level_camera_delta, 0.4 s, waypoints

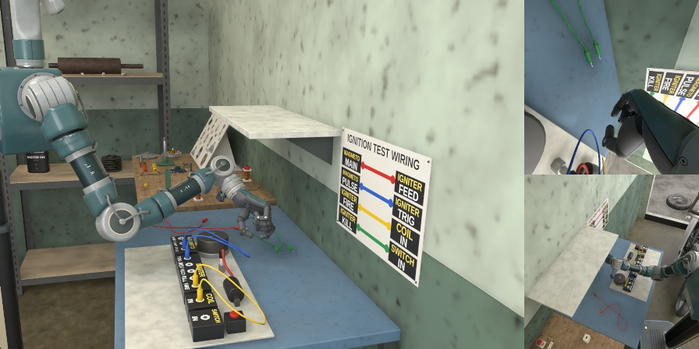R -6 499 1244, 4 70 -71, 97 14 19, 8, tips 17 31 106, 18 63 108, 7 44 74, -10 40 66, -21 39 59. Base. Camera 584, 0 25 97, 100 -2 0

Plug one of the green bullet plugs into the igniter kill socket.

R597560618516533488501t500500500i500500500m500500499r500500500l500500499 B500500500
